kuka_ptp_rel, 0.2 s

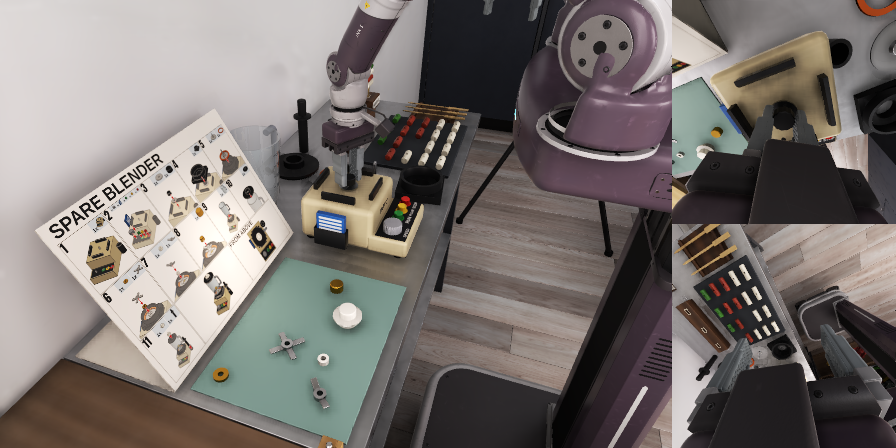R joints 63 11 11 119 0 39 42, 208 -475 370, 0 -1 -100, -97 25 0, 94. L joints -31 45 50 51 0 34 0, 446 -40 125, -1 0 -100, -51 -86 0, 29. Torso joints 828. Base. Camera 156 784 632, 29 -76 -58, -93 -35 -1

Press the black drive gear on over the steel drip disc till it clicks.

L: PTP_REL {A1 0.00, A2 0.91, A3 -0.21, A4 -0.53, A5 0.00, A6 -0.18, A7 0.00}
L: GRIP(0.1)
